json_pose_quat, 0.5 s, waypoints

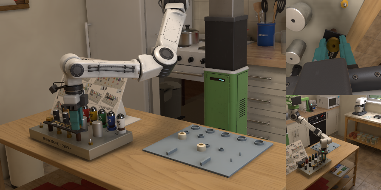R 878 -51 108, 0 0 -100, 87 48 0, 25. Base. Camera 1754 1078 608, -71 -65 -27, -66 75 -5
{"arm": {"position": [0.878, -0.051, 0.108], "rotation": [0.001, 0.508, 0.862, 0.000], "gripper": 0.025}, "base": [0.000, 0.000, 0.000]}

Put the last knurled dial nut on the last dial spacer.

{"arm": {"position": [0.878, -0.050, 0.104], "rotation": [0.002, 0.508, 0.861, 0.002], "gripper": 0.021}}
